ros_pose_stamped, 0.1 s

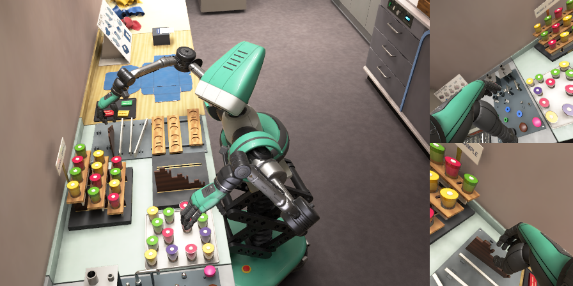R 595 -297 165, 0 1 -100, 100 2 0, 20, tips 15 29 124, 21 64 126, 4 64 126, -13 65 122, -27 67 109. L 344 488 312, 0 0 -100, -100 0 0, 96, tips 15 12 123, 21 -106 124, 4 -106 125, -13 -107 122, -28 -104 102. Base. Camera 510 1339 1297, -18 -75 -63, -97 25 -2
right_pose: {position: {x: 0.5945, y: -0.2970, z: 0.1655}, orientation: {x: -0.702, y: -0.712, z: -0.003, w: 0.001}}
right_gripper: {position: 0.0200}
right_thumb: {thumb_x: 0.0150, thumb_y: 0.0294, thumb_z: 0.1244}
right_index: {index_x: 0.0211, index_y: 0.0643, index_z: 0.1257}
right_middle: {middle_x: 0.0040, middle_y: 0.0645, middle_z: 0.1255}
right_ring: {ring_x: -0.0129, ring_y: 0.0649, ring_z: 0.1218}
right_little: {little_x: -0.0271, little_y: 0.0666, little_z: 0.1094}
left_pose: {position: {x: 0.3444, y: 0.4880, z: 0.3117}, orientation: {x: 0.707, y: -0.707, z: 0.000, w: 0.000}}
left_gripper: {position: 0.0960}
left_thumb: {thumb_x: 0.0150, thumb_y: 0.0120, thumb_z: 0.1231}
left_index: {index_x: 0.0211, index_y: -0.1057, index_z: 0.1242}
left_middle: {middle_x: 0.0040, middle_y: -0.1062, middle_z: 0.1253}
left_ring: {ring_x: -0.0126, ring_y: -0.1069, ring_z: 0.1215}
left_little: {little_x: -0.0282, little_y: -0.1044, little_z: 0.1022}
base: {forward: 0.0000, left: 0.0000, turn_left: 0.000}

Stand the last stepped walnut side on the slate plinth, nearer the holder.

right_pose: {position: {x: 0.6024, y: -0.3098, z: 0.1581}, orientation: {x: -0.680, y: -0.734, z: -0.002, w: 0.001}}
right_gripper: {position: 0.0198}
right_thumb: {thumb_x: 0.0154, thumb_y: 0.0288, thumb_z: 0.1244}
right_index: {index_x: 0.0211, index_y: 0.0646, index_z: 0.1249}
right_middle: {middle_x: 0.0040, middle_y: 0.0644, middle_z: 0.1255}
right_ring: {ring_x: -0.0129, ring_y: 0.0646, ring_z: 0.1210}
right_little: {little_x: -0.0271, little_y: 0.0667, little_z: 0.1094}
left_pose: {position: {x: 0.3442, y: 0.4884, z: 0.3118}, orientation: {x: 0.707, y: -0.707, z: 0.000, w: 0.000}}
base: {forward: -0.0001, left: 0.0000, turn_left: 0.000}
